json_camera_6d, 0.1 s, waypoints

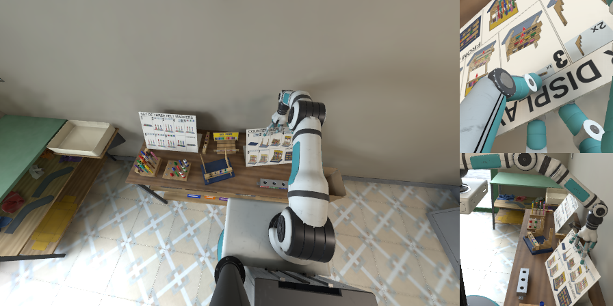R 320 -151 1067, 2 65 76, -9 -76 65, 0, tips 0 -5 145, 89 -29 145, 5 8 147, -5 8 147, -99 -32 141. Base. Camera 1084, 0 -51 -86
{"arm": {"position": [0.320, -0.151, 1.067], "rotation": [-0.995, 0.082, -0.050, -0.095, -0.756, 0.648], "gripper": 0.000, "thumb": [0.000, -0.005, 0.145], "index": [0.089, -0.029, 0.145], "middle": [0.005, 0.008, 0.147], "ring": [-0.005, 0.008, 0.147], "little": [-0.099, -0.032, 0.141]}, "base": [0.000, 0.000, 0.000]}

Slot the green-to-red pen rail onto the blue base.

{"arm": {"position": [0.319, -0.151, 1.067], "rotation": [-0.995, 0.082, -0.050, -0.095, -0.756, 0.648], "gripper": 0.010, "thumb": [-0.001, 0.011, 0.134], "index": [0.089, -0.029, 0.145], "middle": [-0.009, -0.007, 0.134], "ring": [0.011, -0.010, 0.130], "little": [-0.099, -0.033, 0.140]}, "base": [0.000, -0.001, 0.000]}
